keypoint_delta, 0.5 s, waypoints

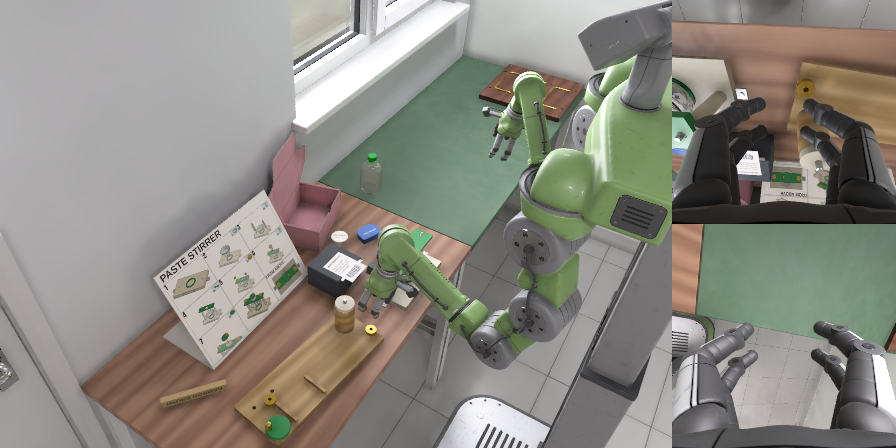R 501 1005 1491, -7 94 33, 28 -30 91, 66, tips 19 -41 147, 18 41 147, -18 41 147, -18 -41 146. L 107 1174 1004, -13 98 14, -56 4 -83, 41, tips 18 29 147, 18 -28 147, -18 -28 147, -18 28 146. Base. Camera 1275, 0 67 75, 100 0 0

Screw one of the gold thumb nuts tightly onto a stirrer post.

R499500500502499505500502496t500500500i500500500m500500500r500500500 L455525490550501454511506480t500500500i500499500m500499500r500501500 B500500500
